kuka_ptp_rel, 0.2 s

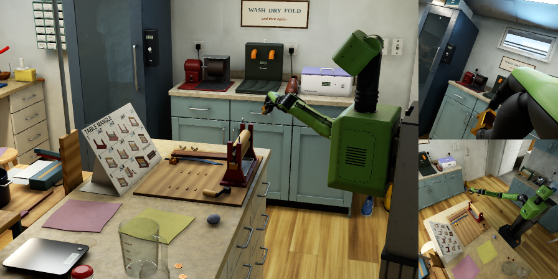R joints 31 53 72 -45 59, 618 -666 232, 55 -37 -75, 38 -69 61, 13, tips 14 27 124, 15 66 125, 6 45 63, -10 44 55. Torso joints 715. Base. Camera -214 1442 889, 44 -83 -34, -88 -47 -1

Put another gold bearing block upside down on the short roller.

PTP_REL {A1 -2.47, A2 -0.08, A3 2.35, A4 2.69, A5 7.53}
GRIP(0.0)
